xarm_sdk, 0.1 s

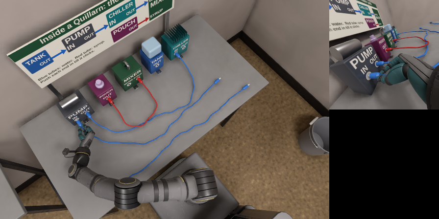R 584 239 51, 94 -2 -34, -2 -100 0, 0, tips 12 31 105, 13 47 106, 5 37 57. Base. Camera 110 151 1139, 27 -23 -94, -62 -79 2
arm.set_servo_cartesian([584.3, 238.9, 51.5, -179.3, -70.3, -1.9])
arm.set_gripper_position(0)
arm.move_thumb(12.3, 30.9, 104.7)
arm.move_index(13.4, 47.3, 105.7)
arm.move_middle(5.0, 36.9, 57.5)
base.move(0.0, 0.0, 0.0)

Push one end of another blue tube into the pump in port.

arm.set_servo_cartesian([591.6, 239.4, 51.9, -180.5, -77.8, 0.8])
arm.move_thumb(13.7, 38.6, 102.4)
arm.move_index(14.8, 38.3, 102.6)
arm.move_middle(5.0, 36.8, 57.7)
base.move(0.1, -0.1, 0.0)
